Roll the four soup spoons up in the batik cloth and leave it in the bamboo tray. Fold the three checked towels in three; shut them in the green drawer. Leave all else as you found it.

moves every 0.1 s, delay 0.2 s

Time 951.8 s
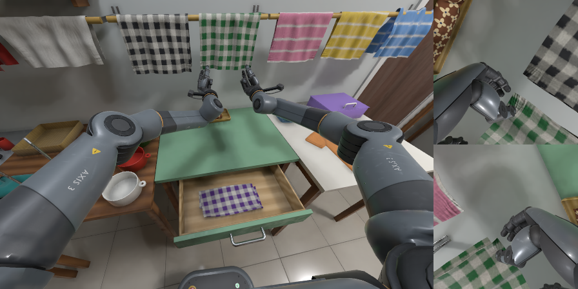C545 R540558436463433565510566574030t517524623i526570625m506570625r487541567e586558308 L487559426510433574537434435030t517477623i526430625m506430625r487460567e447552306 E494545

R500492500 L500494499
L500497499
L500498500
hold
hold
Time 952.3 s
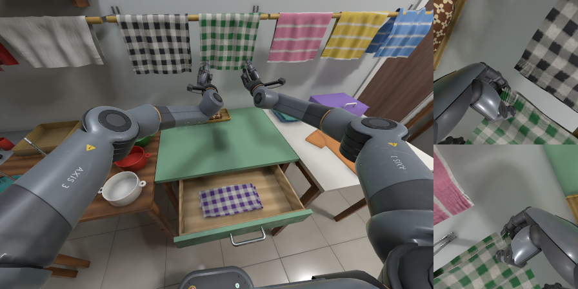C545 R540554436463433565510566574030t517524623i526570625m506570625r487541567e587557308 L487555426510434574537434435030t517477623i526430625m506430625r487460567e447549306 E494545

hold
hold
hold
L501500499
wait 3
R500500498i500499500m500499500 L500500499m500501500
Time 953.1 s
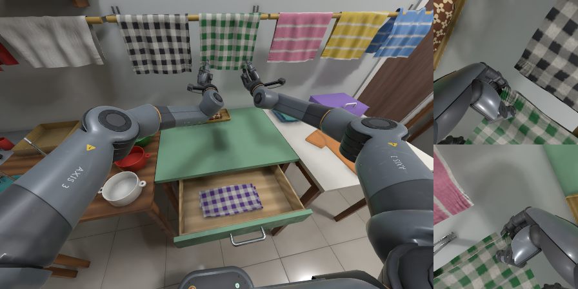C545 R540554436463433565510566574030t517524623i526570625m506570625r487541567e587557308 L488555426510433574537434435030t517477623i526430625m506430625r487460567e447549306 E494545

R500499496t500501500 L501500497t500499500
R501499494t500505499i500498499m500498499r500500499 L501499494t500495499i500502500m500502499r500500499
R502499493t500502500i500498500m500498500r500499500 L501498492t500498500m500503500r500499500
R502499492t500504500i500496500m500495500 L501498492t500496500i500504500m500505500r500500501
R502498493 L501499493i500504500r500500501
R501498495t500503500i500496500m500495500 L500498495t500497500i500504500m500505500
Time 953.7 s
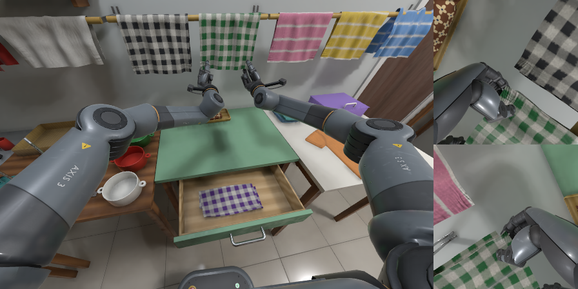C545 R541554434463434565510567574025t517527623i525568624m506568624r487540566e589557307 L488554424510433574537434435026t517474623i525431625m506432624r487460566e445548306 E494545

R500497497t500503500i500496500m500495500 Lt500497500i500505500m500505500
Rt500503500i500496500m500495500 L500499499t500497500i500505500m500505500
Rt500503500i500495500m500495500 Lt500496500i500505500m500505500
Rt500504500i500495500m500495500 Lt500496500i500505500m500505500
Ri500495500m500495500 Lt500496500i500505500m500505500
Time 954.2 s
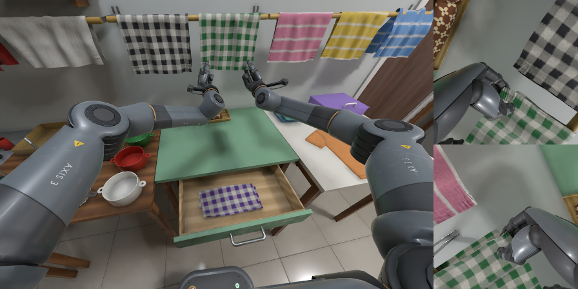C545 R541553432463434565510567574014t517531623i525562625m506561625r487540567e592556306 L488554421510433574537434435014t517470623i525438625m506440625r487460567e443547306 E494545

Rt500504500i500495500m500495500 Lt500496500i500505500m500505500
Rt500504500i500495500m500495500 Lt500496500i500505500m500505500
Rt500504500i500495500m500495500 Lt500496500i499506500m500506500
Rt500504500i499495500m500495500 Lt500496500i499506499m500505499
Rt500504500i499494499m500496500 Lt500496500
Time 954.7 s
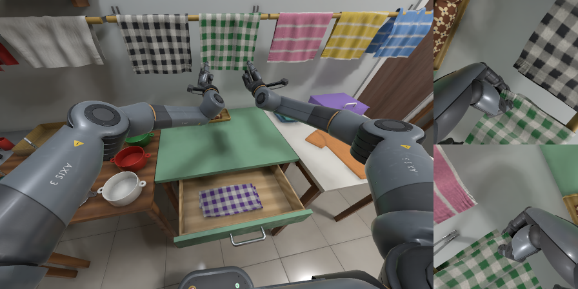C545 R541553432463433565510566574001t517536623i524555625m506553625r487540567e592556306 L488553421510433574537434435000t517464623i524446625m506447625r487460567e443547306 E494545

Rt500506500 Lt500494500i500504499
Rt500505499i500497499 Lt501492497i500505498m500504498r500500499
Rt501513496i499493497m500493496r500501499 Lt502482493i499511496m500510495r500500497
Rt502522491i499487495m500488493r500500497 Lt503473488i499516493m500515492
Rt504530487i499484493m500485491 Lt503472488i499516493r500500497
